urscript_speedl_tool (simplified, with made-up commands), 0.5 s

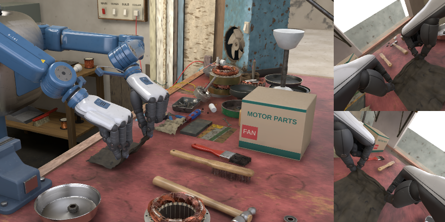R -130 513 1053, 17 98 4, 96 -16 -23, 0, tips 19 56 177, 23 74 179, 9 64 89, -14 61 79, -31 59 72. L -60 510 1209, 5 98 -17, -74 15 66, 0, tips 21 -57 177, 23 -76 179, 9 -64 89, -15 -61 79, -31 -60 72. Camera 1452, 0 34 94, 100 0 0

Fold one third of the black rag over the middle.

right: speedl(in_tool([0.001, -0.019, 0.004, -0.30, -0.04, -0.03]), a=5)
right: rq_move(255)
right: set_thumb([0.000, 0.000, 0.000])
right: set_index([0.000, 0.000, 0.000])
right: set_middle([0.000, 0.000, 0.000])
right: set_ring([0.000, 0.000, 0.000])
right: set_little([0.000, 0.000, 0.000])
left: speedl(in_tool([0.009, 0.021, 0.003, 0.28, -0.11, 0.04]), a=5)
left: rq_move(255)
left: set_thumb([0.000, 0.000, 0.000])
left: set_index([0.000, 0.000, 0.000])
left: set_middle([0.000, 0.000, 0.000])
left: set_ring([0.000, 0.000, 0.000])
left: set_little([0.000, 0.000, 0.000])
